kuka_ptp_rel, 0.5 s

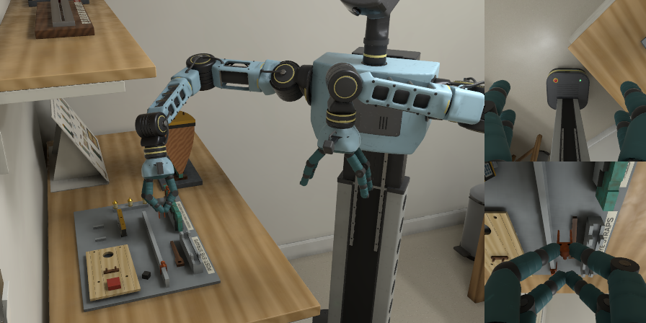R joints 41 93 -54 100 -76 60 48, 446 -447 125, 26 25 -93, -70 71 -1, 6, tips 18 -12 130, 19 11 130, -19 6 131, -19 -5 132. L joints 104 18 -84 83 -78 101 -23, 473 28 311, 0 0 -100, 0 -100 0, 112, tips 19 66 131, 19 -66 131, -19 -66 131, -19 66 131. Torso joints 761. Base. Camera 1476 290 822, -82 -40 -41, -43 90 -1

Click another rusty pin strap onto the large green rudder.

R: PTP_REL {A1 1.66, A2 14.59, A3 -12.32, A4 9.09, A5 9.48, A6 -9.51, A7 -10.61}
R: GRIP(0.0)
R: SET_thumb({thumb_x 0.0, thumb_y 3.8, thumb_z -3.1})
R: SET_index({index_x 0.0, index_y -7.2, index_z -4.8})
R: SET_middle({middle_x 0.0, middle_y -6.3, middle_z -4.9})
R: SET_ring({ring_x 0.0, ring_y 5.3, ring_z -4.9})
L: PTP_REL {A1 -0.06, A2 -0.22, A3 -0.07, A4 -0.46, A5 -0.06, A6 0.00, A7 -0.26}
